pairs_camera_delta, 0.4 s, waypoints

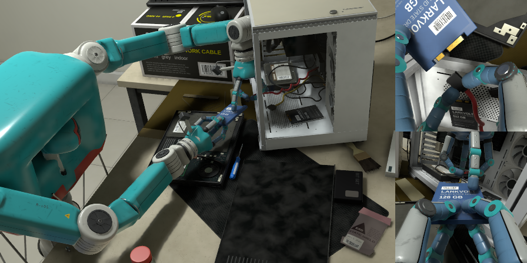R 67 -28 1432, 69 -55 48, 70 67 -24, 7, tips 0 -10 122, 10 0 122, 0 10 122, -10 0 122. L 157 -96 1483, 14 91 40, -73 -18 66, 9, tips 0 11 111, 75 0 122, 0 -12 111, -84 0 118. Camera 936, -14 -79 -59

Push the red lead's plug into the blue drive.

R: position x=+0 y=+0 z=+0 rotation rx=-0.5 ry=+0.1 rz=+0.0 grip=-7 thumb thumb_x=+0 thumb_y=+16 thumb_z=-10 index index_x=-31 index_y=+2 index_z=-28 middle middle_x=+0 middle_y=-31 middle_z=-27 ring ring_x=+29 ring_y=+2 ring_z=-23 | L: position x=-1 y=+5 z=+1 rotation rx=+0.2 ry=+1.9 rz=+1.6 grip=-9 thumb thumb_x=+0 thumb_y=-6 thumb_z=-4 index index_x=+0 index_y=+0 index_z=+0 middle middle_x=+0 middle_y=+11 middle_z=-8 ring ring_x=-1 ring_y=+0 ring_z=-1
